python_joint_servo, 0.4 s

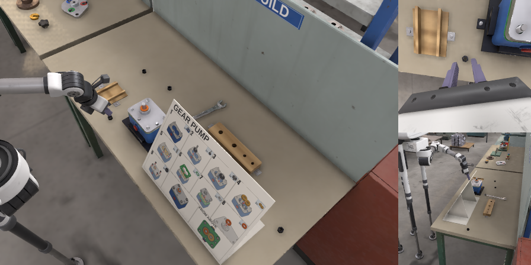R joints -105 96 99 130 106 64 -48, 589 267 62, 33 10 -94, 33 -94 2, 31. Torso joints 668. Base. Camera 372 -506 998, 38 42 -82, 77 -63 3
arm.servo_j([-1.841, 1.677, 1.731, 2.264, 1.845, 1.123, -0.841])
arm.gripper.move(0.031)
torso.move(0.668)
base.move(0.000, 0.000, 0.000)

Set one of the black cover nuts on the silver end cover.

arm.servo_j([-1.835, 1.671, 1.747, 2.263, 1.862, 1.122, -0.853])
